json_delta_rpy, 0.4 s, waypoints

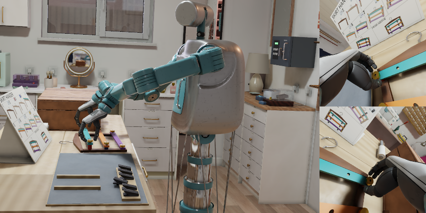R 565 -243 61, 0 -1 -100, 97 -25 0, 33, tips 15 23 124, 24 70 125, 7 71 125. L 539 72 62, 0 0 -100, -93 -38 0, 34, tips 15 -22 125, 24 -71 125, 6 -72 125. Base. Camera 559 2048 530, -16 -97 -15, -99 16 5

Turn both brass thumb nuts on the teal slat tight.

{"right": {"position": {"x": -0.3, "y": -2.0, "z": 0.0}, "rotation": {"roll": 1.0, "pitch": 0.1, "yaw": 46.6}, "grip": 0.35, "thumb": {"thumb_x": 0.1, "thumb_y": -0.6, "thumb_z": 0.0}, "index": {"index_x": 0.0, "index_y": 0.2, "index_z": 0.0}, "middle": {"middle_x": 0.0, "middle_y": 0.8, "middle_z": -0.1}}, "left": {"position": {"x": 2.0, "y": -0.3, "z": 0.0}, "rotation": {"roll": -0.2, "pitch": -0.2, "yaw": 46.7}, "grip": 0.36, "thumb": {"thumb_x": -0.1, "thumb_y": -0.1, "thumb_z": 0.3}, "index": {"index_x": -0.1, "index_y": -0.7, "index_z": 0.0}}}
